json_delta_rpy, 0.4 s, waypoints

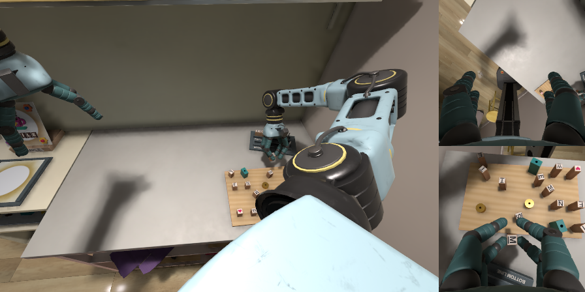R 233 -527 904, -42 32 -85, 60 80 0, 13, tips 19 -15 131, 19 14 131, -19 16 131, -19 -15 131. L 513 -31 1225, 0 0 -100, 0 -100 0, 112, tips 19 66 131, 19 -66 131, -19 -66 131, -19 66 131. Base. Camera 106 -60 1459, 44 -48 -76, -74 -68 0

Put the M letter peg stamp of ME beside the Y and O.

{"right": {"position": {"x": 34.0, "y": -14.2, "z": -0.6}, "rotation": {"roll": -0.1, "pitch": 0.0, "yaw": -29.3}, "thumb": {"thumb_x": 0.0, "thumb_y": -0.2, "thumb_z": 0.1}, "index": {"index_x": 0.0, "index_y": 0.3, "index_z": 0.1}, "middle": {"middle_x": 0.0, "middle_y": -5.6, "middle_z": -1.8}, "ring": {"ring_x": 0.0, "ring_y": 4.8, "ring_z": -1.5}}, "left": {"position": {"x": 0.1, "y": -0.1, "z": -0.2}}, "base": {"forward": 0.1, "left": 0.0, "turn_left": 0.0}}
